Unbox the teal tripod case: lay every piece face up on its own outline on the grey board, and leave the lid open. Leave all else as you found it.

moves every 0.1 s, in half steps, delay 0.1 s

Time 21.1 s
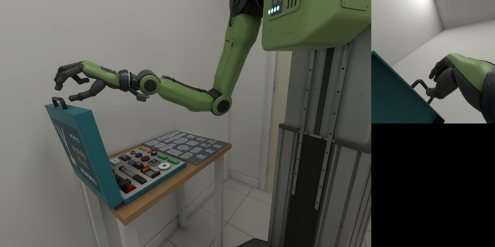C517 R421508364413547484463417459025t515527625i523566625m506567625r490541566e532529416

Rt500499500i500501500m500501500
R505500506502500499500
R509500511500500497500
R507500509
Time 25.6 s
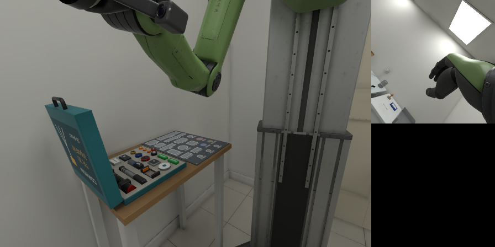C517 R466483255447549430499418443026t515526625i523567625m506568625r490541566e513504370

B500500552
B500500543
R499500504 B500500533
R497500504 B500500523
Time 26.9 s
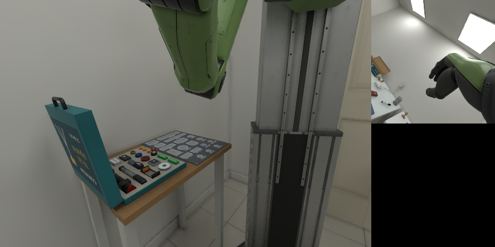C517 R487484236461550423509418443026t515526625i523567625m506568625r490541566e512504356

R483568558516498486500
R483578568521500483500
R482580572523500483500
R484580572523500483500
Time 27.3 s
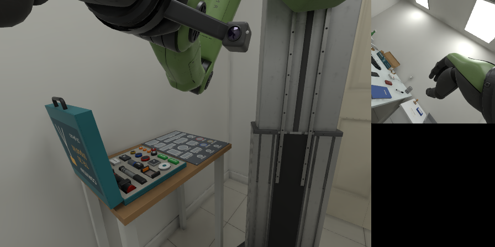C517 R484498248467562429501425434026t515526625i523567625m506568625r490541566e506501370

R483580574523502483500
R483580576523502483500
R482578578521502483500
R484576578521504483500
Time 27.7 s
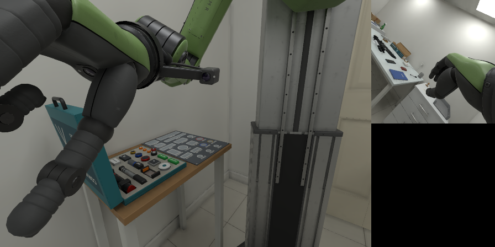C517 R480516264475577441492438422026t515526625i523567625m506568625r490541566e499494385

R484576580521504483500
R485572581520504485500
R484572585520504485500
R484570587520506485500
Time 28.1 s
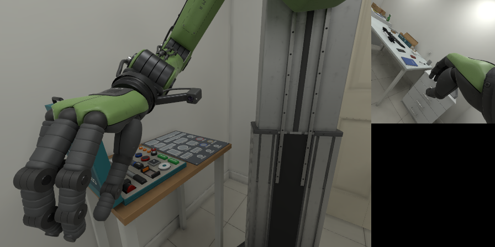C517 R477532282484587454483451414026t515526625i523567625m506568625r490541566e494485396

R483568589520506485500
R485564589518506486500
R487560592518506486500
R486558594518508486500
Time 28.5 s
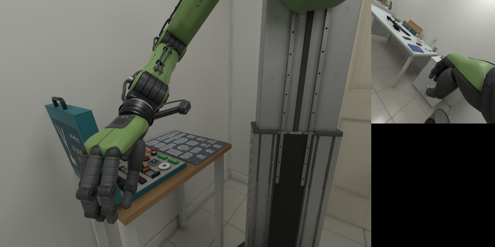C517 R474547301492594467475466409026t515526625i523567625m506568625r490541566e490477404

R486556595518508486500
R487554598516508487500
R487550600516508487500
R486546602516510487500
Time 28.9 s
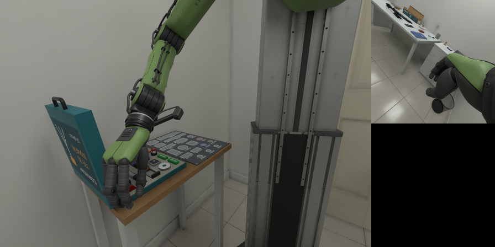C517 R472559321501598479467480408026t515526625i523567625m506568625r490541566e489471410

R486544604515510489500
R483540605515510491500
R479536604515512491500
R464528600512514493500
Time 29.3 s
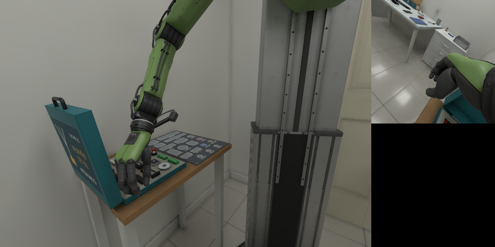C517 R469569344508599489459493409026t515526625i523567625m506568625r490541566e490466414

R447520594512514495500
R426510578511516499500
R411504564508520502500
R406500552505520505500
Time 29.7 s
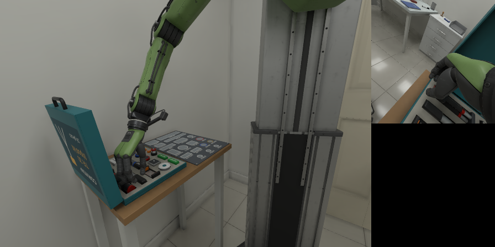C517 R458573364511599496450502414026t515526625i523567625m506568625r490541566e488463415

R412500544504520507500
R436512531503518511500
R460524519501514511500
R483522510500508508500
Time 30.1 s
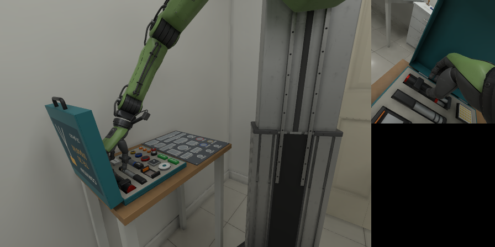C517 R440574373506600498438502422026t515526625i523567625m506568625r490541566e486465412

hold
hold
hold
R504512499500500502500
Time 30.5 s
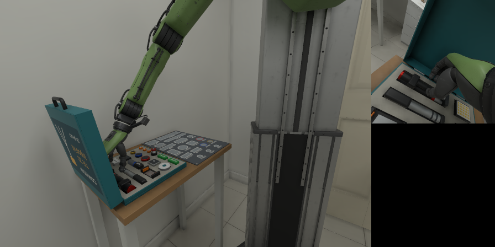C517 R438577375503600498435500424026t515526625i523567625m506568625r490541566e488469410

R508522502497502503500
R506524501497502503500
R502518500
R502512500500500502500
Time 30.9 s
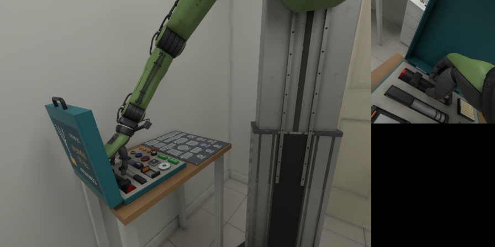C517 R439580375501600496434498425026t515526625i523567625m506568625r490541566e491473409

R500508500500500502500
hold
hold
hold
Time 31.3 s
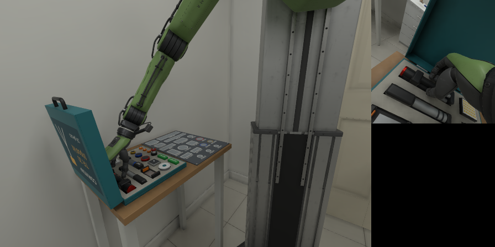C517 R439582375499600496434496425026t515526625i523567625m506568625r490541566e492475408

Rt500506500i500496500m500495500
hold
Rt500506500i500496500m500495500
Rt500505500i500496500m500495500
Rt500505499i500496500m500495500
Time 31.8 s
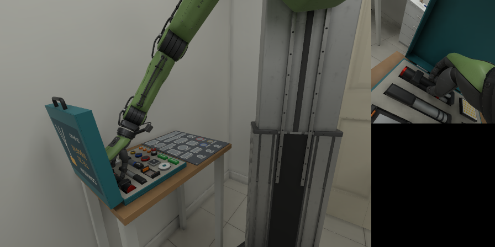C517 R439582375499600496434496425017t515531625i523563625m506563625r490541566e492475408

Rt500501499i500496500m500495500
Ri500496500m500499500
Ri500495500
Ri501500500m500499499
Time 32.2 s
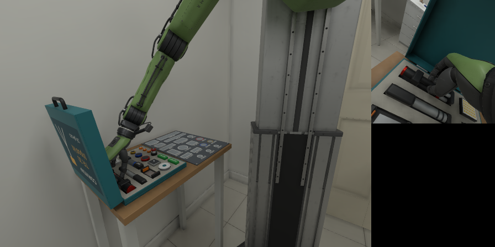C517 R439582375499600496434496425011t515532624i523559625m506559626r490541566e492475408

Rt501510498i499498499m500495498r500500498
Rt502517495i499495498m500492497r500500497
Rt502520493i498491497m499490496r500500497
Rr500500497
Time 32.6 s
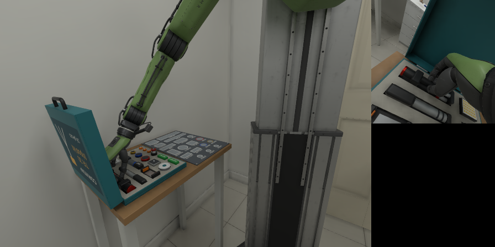C517 R439582375499600496434496425009t515534624i523558625m506558625r490541565e492475408

Rt501519493i498491496m499490495r500500497
Rr500500497
Rt502519493r500500497
hold
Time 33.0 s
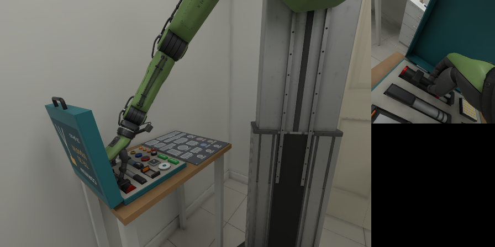C517 R439582375499600496434496425008t515534624i523557625m506557625r490541561e492475408

Rm500490496r500501497
R500496498
R500492498500500498500
R500488500i499492497m499490495r500501499
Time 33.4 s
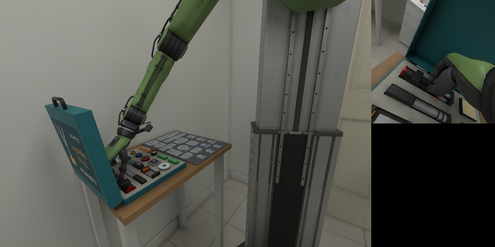C517 R439582375500600496434497425007t515535624i523557625m507557625r490542557e492475408

R500478500501498496500i499493498
R500466500501494494500t501507497i500499500m499495497
R498450501501492490500t500501500i500499500m500499500r500500501
R496438501502490484500t500503500
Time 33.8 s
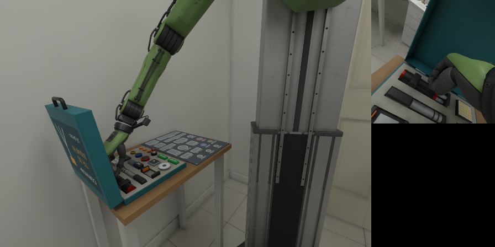C517 R439576375503600497436500423000t516544621i523553624m506551623r490543556e489470410

R498450500503492486500t499496503i501500502m501500503r500498510
R502476499t499498503m500499502r500498509
Rt500500502i501498501
Rt500501500i500498500
